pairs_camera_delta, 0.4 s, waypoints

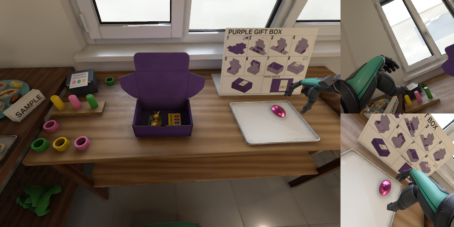R 509 -48 594, -1 65 76, -9 -76 65, 82, tips 15 -1 125, 24 96 126, 7 95 126, -10 40 66, -22 39 60. L -431 -13 322, 25 -27 93, 4 96 26, 55, tips 15 -12 124, 21 -82 126, 4 -82 126, -13 -83 121, -27 -85 109. Base. Head -3 40. Camera 501, 1 -66 -75

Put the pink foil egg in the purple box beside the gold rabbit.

R: position x=-11 y=+6 z=+22 rotation rx=-0.1 ry=-0.1 rz=-0.6 grip=-1 thumb thumb_x=+0 thumb_y=+3 thumb_z=+1 index index_x=+0 index_y=+1 index_z=+0 middle middle_x=+0 middle_y=-1 middle_z=+0 ring ring_x=+0 ring_y=+0 ring_z=+0 little little_x=+0 little_y=+0 little_z=+0 | L: position x=+0 y=+0 z=+0 grip=+1 thumb thumb_x=+0 thumb_y=+1 thumb_z=+1 index index_x=+0 index_y=+0 index_z=+0 middle middle_x=+0 middle_y=+0 middle_z=+0 ring ring_x=+0 ring_y=+0 ring_z=+0 little little_x=+0 little_y=+0 little_z=+0 | base forward=+0 left=+0 turn_left=+0.0
